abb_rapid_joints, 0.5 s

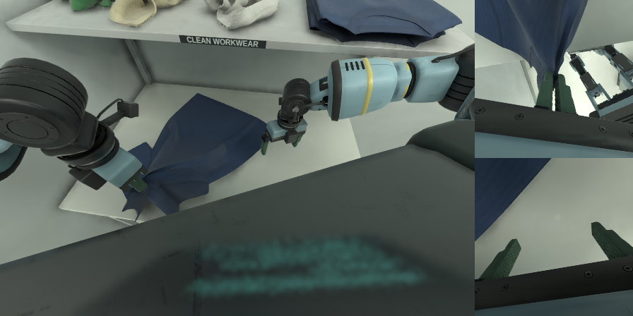R joints 108 53 -115 112 -97 69 -120, 421 -269 907, 0 0 -100, 0 -100 0, 110. L joints 107 40 -83 132 96 -95 43, 325 136 1064, 1 0 -100, -75 -66 -1, 6. Torso joints 486. Base. Head -17 57. Camera 121 -21 1395, 52 -16 -84, -30 -96 0
T_ROB_R: MoveAbsJ [108.4,53.0,-114.6,112.2,-96.5,69.1,-120.1], vmax, fine, tool0;
T_ROB_R: g_MoveTo 110.0;
T_ROB_L: MoveAbsJ [106.8,40.0,-82.9,131.6,96.1,-95.1,43.3], vmax, fine, tool0;
T_ROB_L: g_MoveTo 5.9;
Set_torso [486.1];
Set_base [0.0,0.0,0.0];
Set_head [-17.2,57.3];

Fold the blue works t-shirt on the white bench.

T_ROB_L: MoveAbsJ [108.1,43.9,-80.8,130.8,99.2,-96.9,37.2], vmax, fine, tool0;
T_ROB_L: g_MoveTo 4.6;
Set_base [0.2,-0.1,0.0];
Set_head [-17.1,57.2];
